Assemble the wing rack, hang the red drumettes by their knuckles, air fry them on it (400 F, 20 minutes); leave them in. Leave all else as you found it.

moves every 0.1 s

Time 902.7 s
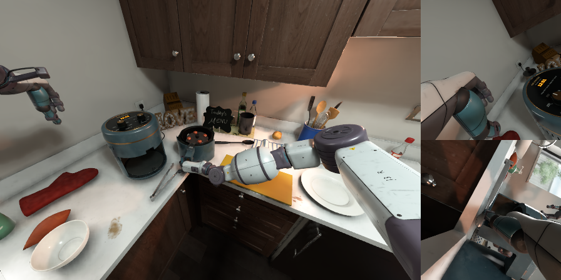C536 R466642400472513595404495472000t584618598i531558606m507546596e596567327 L363556365487597521550524417050t522477653i530407654m506407654e332508226 E500536

Rm501498488
hold
hold
R500491499504501500500
R500482499506501500500e501492501
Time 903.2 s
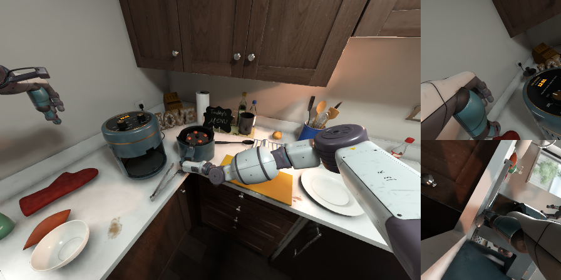C536 R466642399472513595404495472000t585618597i531557605m508545595e596566327 L363556365487597521550524417050t522477653i530407654m506407654e332508226 E500536

R499474499508501500500e502488501
R499470499508501500500e502486501
R500469496509500499500t502497502e504487500
R502470493510500498500t504496503e505487499
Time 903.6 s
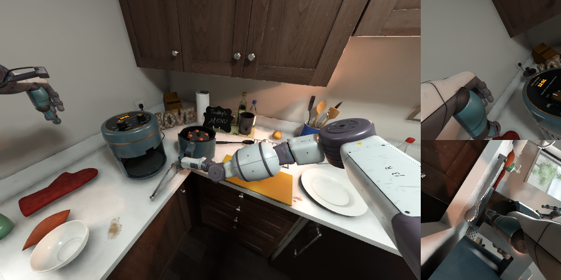C536 R466632399472508596404495472000t580621596i531557607m509543600e598561326 L363556364487597521550524417050t522477653i530407654m506407654e332508226 E500536

R507476486511497497500t507494503e512488495
R512482477509493497500t508494503e520489492
R517490469507490498500t507494503e527492488
R519494465505488498500e529494486
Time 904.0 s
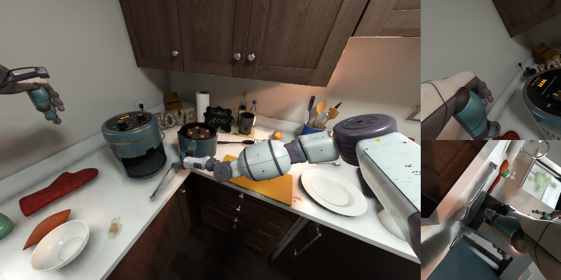C536 R469625391464504593407497464000t583620595i531557607m509543600e606557323 L363557365488597521550524417050t522477653i530407654m506407654e332508226 E500536

R520494465506488498500e528492485
R519494465506488498500e529496483
R517496464506488498500e530504481
R516497464506488498500e526501483
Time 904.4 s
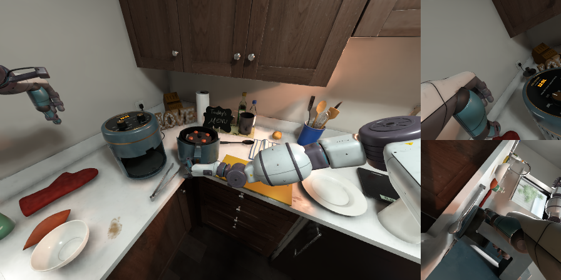C536 R476624376450505587413497450000t583620595i531556607m509542600e618556316 L363556365488597521550524417050t522477653i530407654m506407654e332508226 E500536

R515496464507487499500e519493487
R513495463507485499500e516491488
R511497462507484499500e514492489
R510499462506484499500e512496490
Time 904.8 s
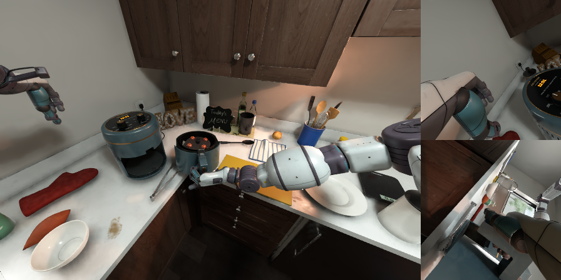C536 R481624361435504576424497435000t584620595i531556607m509542600e626552311 L363556365488597521550524417050t522477653i530407654m506407654e332508226 E500536

R507497462506484500500e510497492
R506497463506484500500e506496495
R502498464507483500500e497489502
R499497467507482501500
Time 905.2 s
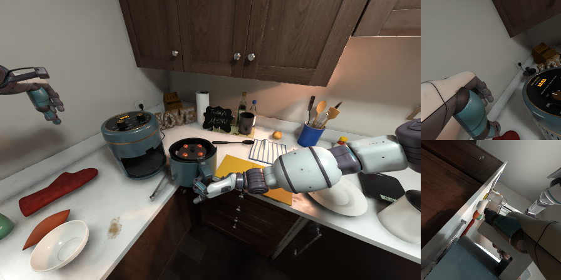C536 R483624346420504560439497421000t584620595i531556607m509542599e628548309 L363556364487597521550524417050t522477653i530407654m506407654e331508226 E500536

R495497470507482501500
R492498471506482501500
R491498474506484501500
R492497478506485502500
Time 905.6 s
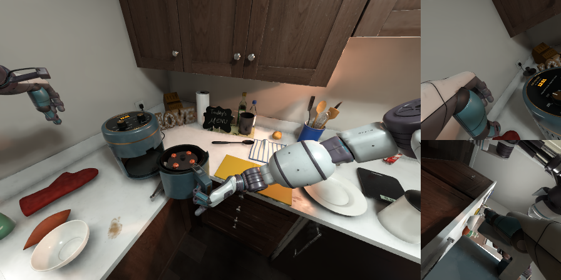C536 R481624334409504541459497409000t584620595i531556607m509542600e621540314 L363557365487597521550524417050t522477653i530407654m506407654e332508226 E500536

R494498483506488502500
R496498487506491502500
R497497492
R499497496505498503500
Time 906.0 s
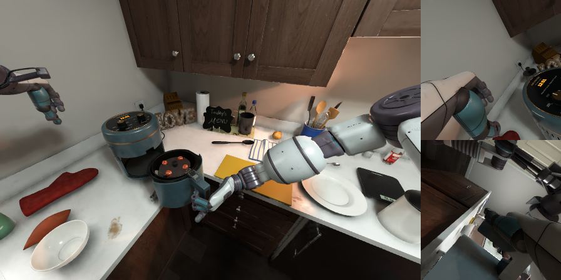C536 R479624328404505529471497404000t584620595i531557607m509542599e615537318 L363556365487597521550524417050t522477653i530407654m506407654e332508226 E500536

hold
hold
R500497500507500504500
R500497500508500505500
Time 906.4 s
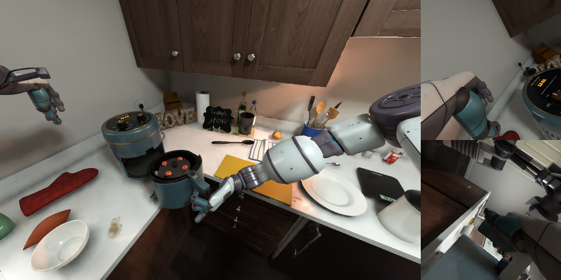C536 R479624328404504528472497404000t584620595i531556607m509542599e615537318 L363556365487597521550524417050t522477653i530407654m506407654e332508226 E500536

R500497499
R500497499507500505500
hold
hold
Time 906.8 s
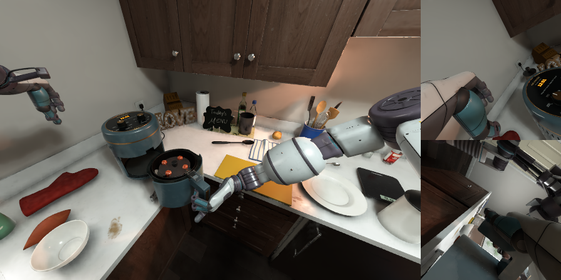C536 R478624328404502528472499404000t584620595i531556607m509542599e615539318 L363556365487597521550524417050t522477653i530407654m506407654e332508226 E500536

hold
hold
hold
hold
R497499500508499504500
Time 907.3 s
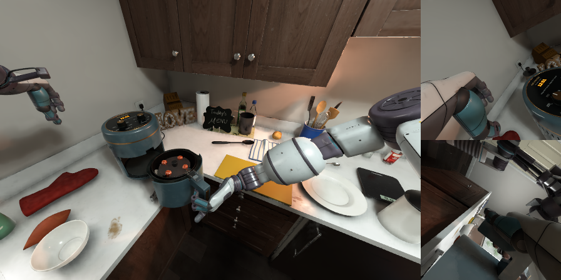C536 R478624328404501528472499404000t584620595i531556607m509542599e615539318 L363556365487597521550524417050t522477653i530407654m506407654e332508226 E500536

R494502502509498504500
R491505503510497505500
R489506504511496505500
R489506505511496504500
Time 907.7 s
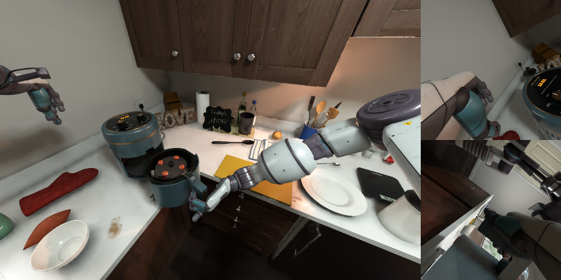C536 R475627329403497524476505403000t584620595i531556607m509542599e611541321 L363557365487597521550524417050t522477653i530407654m506407654e332508226 E500536

R490505504510497504500
R493503503509498504500
R495502501508499504500
R498499500507499504500
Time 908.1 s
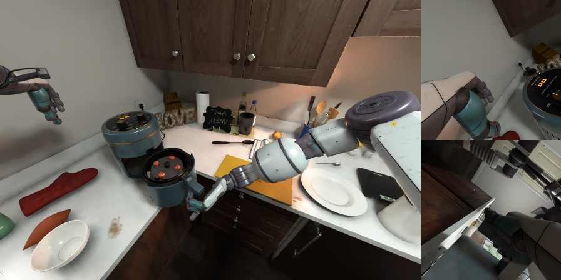C536 R472629330402496521479510403000t584620595i531557606m509542599e607543323 L363556365487597521550524417050t522477653i530407654m506407654e332508226 E500536

hold
hold
hold
R500497500
hold
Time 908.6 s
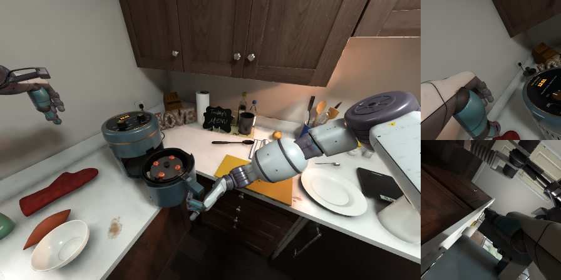C536 R472629330402496520479510403000t584620594i531557606m509542599e606543324 L363557365487597521550524417050t522477653i530407654m506407654e332508226 E500536

R498497501505500503500
R495498503504501502500
R491498507504501502500
R489498509
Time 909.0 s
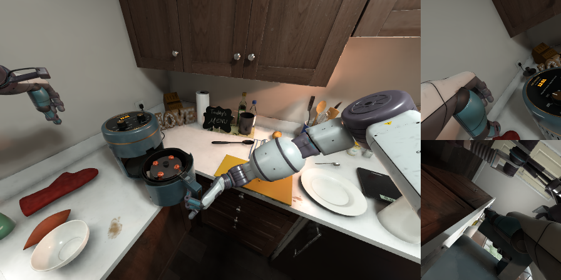C536 R470630333402498521479509403000t584620594i531557606m509542599e605543325 L363556365487597521550524417050t522477653i530407654m506407654e332508226 E500536

R488498509505500503500
R490497507504500502500
R492498505
R493497505504501502500
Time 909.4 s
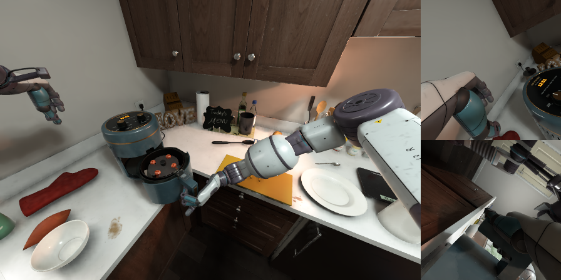C536 R466631335402500521479508403000t584620595i531557606m509542599e600543327 L363557365487597521550524417050t522477653i530407654m506407654e332508226 E500536

R491498507504501502500
R489497510
R486497512
R484497512
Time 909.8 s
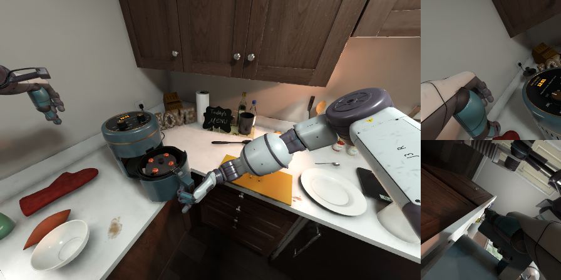C536 R462631339403502522478507403000t584620594i531557606m509542598e596543329 L363556365487597521550524417050t522477653i530407654m506407654e331508227 E500536

R478497519506500504500
R468497526
R460498532
R462500529t503496504
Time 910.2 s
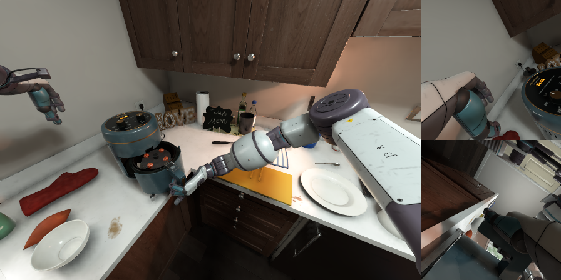C536 R451631348402501522478508403000t585619595i531557606m509542598e587544331 L363557365487597520550524417050t522477653i530407654m506407654e332508226 E500536

R467497527t502497503e468512509
R471496525505500504500e469511507
R472496524t500497503e470512506
R470497525e470513505
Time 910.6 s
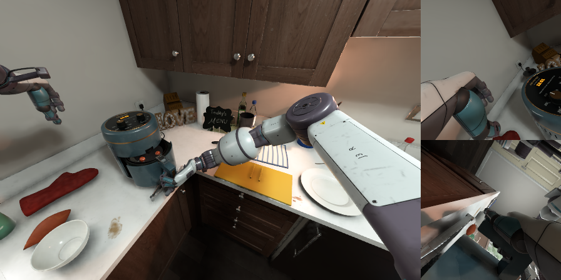C536 R438631359402499521479508403000t583620595i531557606m509542598e572548336 L363556365487597521550524417050t522477653i530407654m506407654e331508227 E500536

R470497524505501503500e473512504
R475497520e478511502
R482497514e484510501
R488496511e488508501
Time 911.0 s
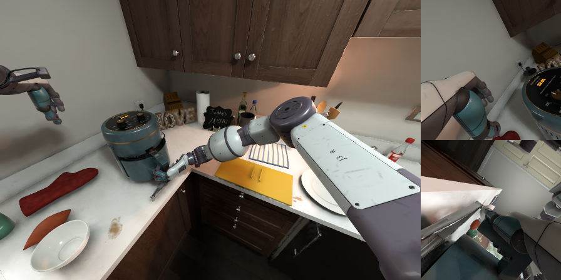C536 R429631367402499521479508403000t582621594i531557606m509542598e563551336 L363557365488597521550524417050t522477653i530407654m506407654e332508226 E500536

R491496509e490508501
R490497508e491508501
R489496509e491507500
R488497508e490508500
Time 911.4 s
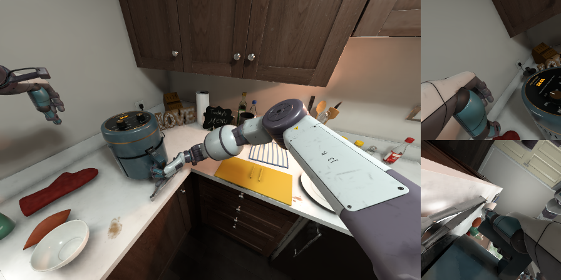C536 R425631370402500521479508403000t583620595i531557606m509542598e557552337 L363557365487597521550524417050t522477653i530407654m506407654e332508226 E500536

R491496506e493507500
R494495505e495505500
Re498504500
hold
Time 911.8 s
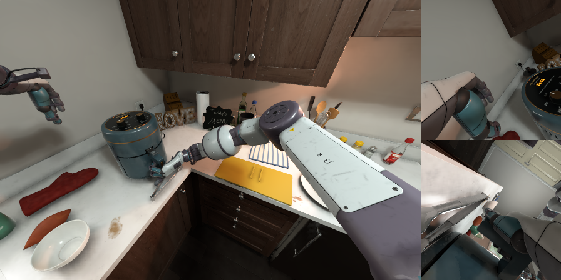C536 R423631372402500522478508403000t583620594i531557606m509542598e555554337 L363557365487597521550524417050t522477653i530407654m506407654e332508226 E500536

hold
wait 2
R499497500
hold
R499496501
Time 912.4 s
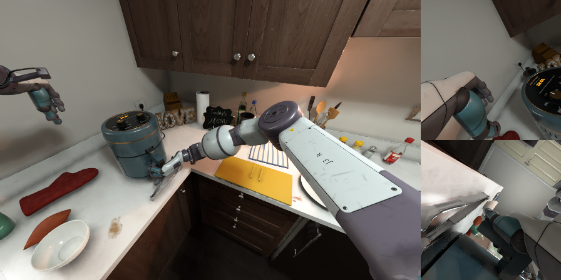C536 R422631373402500522478508403000t583620594i531557606m509542598e554554337 L363557365487597521550524417050t522477653i530407654m506407654e332508226 E500536

R499496501
hold
R499496500
hold
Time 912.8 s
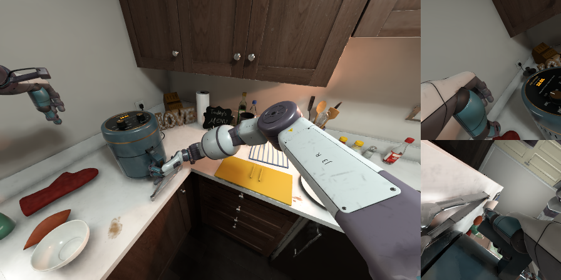C536 R422631373402500522478508403000t583620594i531557606m509542598e554554337 L363557365487597521550524417050t522477653i530407654m506407654e332508226 E500536

hold
R500499499500500500500t500497505i501512498m499512498 L506500501499495499500
R500500499i501518503m498540518 L512502505499489497500
Rt501497505i501528512m498557527 L520503509498484495500
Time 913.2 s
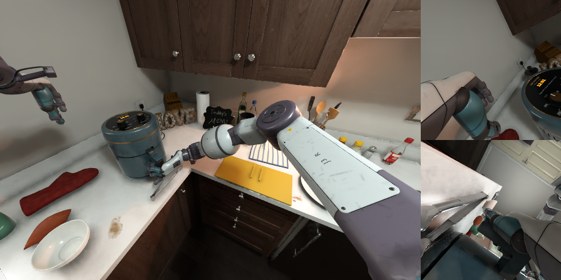C536 R422631374402502522478506403000t583620595i532565609m508555605e553554337 L365557366488597519556522420050t522477653i530407654m506407654e334503230 E500536

R501501498t502496505i500536515m500556525 L524505512497480494500
R501502499t501497504i502534517m501535519 L526505514497478494500
R501504500502499501500i501517511m500512511 L525506515497477494500
R501504500i501503505m499498506e504505501 L525506515497478494500
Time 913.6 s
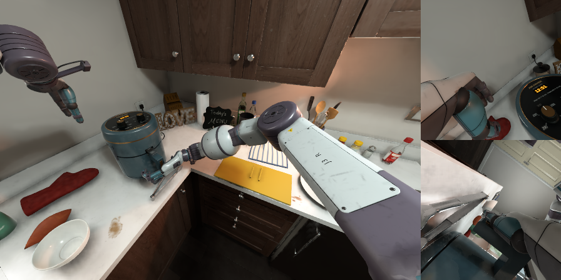C536 R422631373402499522478508403000t583617600i533605628m508611635e553554338 L374560371491599512578514439050t522477653i530407654m506407654e346485248 E500536

R503503498i500496502 L525505515496478493500
R510502492 L527504515496477493500
R518501485t501500500 L528502515497477494500
R526501479t500501498m500499500 L529502515497478494500e527496544
